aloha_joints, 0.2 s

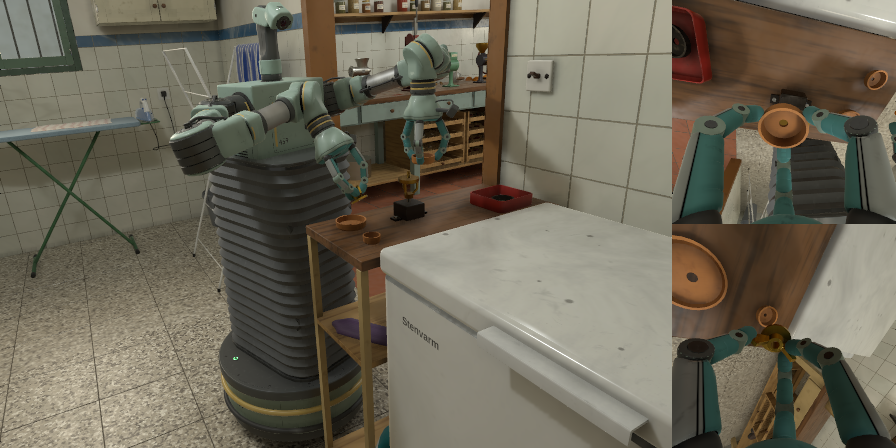R joints 86 43 -72 132 105 -119 142, 494 -163 123, 55 7 -83, 80 -34 50, 26, tips 0 -43 146, 8 6 147, -8 6 147. L joints 107 17 -91 83 -114 117 -40, 528 50 163, 1 0 -100, 39 -92 0, 51, tips 0 33 146, 30 -17 146, -29 -17 146. Torso joints 266. Base. Camera 1209 -944 430, -67 66 -34, 72 69 -6
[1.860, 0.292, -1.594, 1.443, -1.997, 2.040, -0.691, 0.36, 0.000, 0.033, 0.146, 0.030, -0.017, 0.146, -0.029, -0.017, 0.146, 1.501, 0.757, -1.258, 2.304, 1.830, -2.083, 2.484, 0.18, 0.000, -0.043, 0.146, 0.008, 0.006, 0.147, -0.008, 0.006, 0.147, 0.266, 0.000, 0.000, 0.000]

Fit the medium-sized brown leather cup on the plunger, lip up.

[1.831, 0.301, -1.541, 1.564, -2.019, 2.063, -0.471, 0.26, 0.000, 0.024, 0.143, 0.018, -0.011, 0.142, -0.018, -0.011, 0.143, 1.502, 0.756, -1.257, 2.302, 1.831, -2.083, 2.483, 0.07, 0.000, -0.036, 0.145, -0.007, 0.002, 0.139, 0.008, 0.001, 0.139, 0.265, 0.000, 0.000, 0.000]
